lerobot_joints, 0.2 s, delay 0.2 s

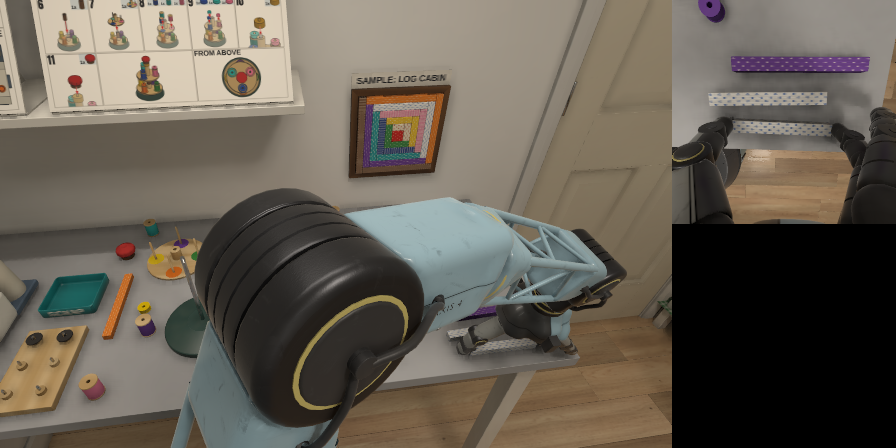R joints 26 21 -17 100 21 56 16, 606 -380 23, 21 8 -98, 37 -93 1, 134, tips 0 -82 176, 30 115 165, 0 76 178, -30 119 162. Torso joints 142. Camera 92 -165 679, 75 19 -63, 25 -97 1
{"j1.pos": 26.2, "j2.pos": 20.7, "j3.pos": -16.6, "j4.pos": 100.0, "j5.pos": 20.8, "j6.pos": 55.8, "j7.pos": 15.6, "grip.pos": 88, "thumb_x.pos": 0.0, "thumb_y.pos": -81.6, "thumb_z.pos": 176.1, "index_x.pos": 30.3, "index_y.pos": 114.6, "index_z.pos": 165.3, "middle_x.pos": 0.0, "middle_y.pos": 75.5, "middle_z.pos": 178.0, "ring_x.pos": -30.3, "ring_y.pos": 119.2, "ring_z.pos": 161.8, "t1.pos": 141.9}

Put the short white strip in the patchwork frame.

{"j1.pos": 22.7, "j2.pos": 18.0, "j3.pos": -16.5, "j4.pos": 99.1, "j5.pos": 18.8, "j6.pos": 58.1, "j7.pos": 20.9, "grip.pos": 78, "thumb_x.pos": 0.0, "thumb_y.pos": -78.2, "thumb_z.pos": 176.9, "index_x.pos": 30.3, "index_y.pos": 112.9, "index_z.pos": 166.6, "middle_x.pos": 0.0, "middle_y.pos": 69.9, "middle_z.pos": 178.6, "ring_x.pos": -30.3, "ring_y.pos": 117.6, "ring_z.pos": 162.4, "t1.pos": 141.9}
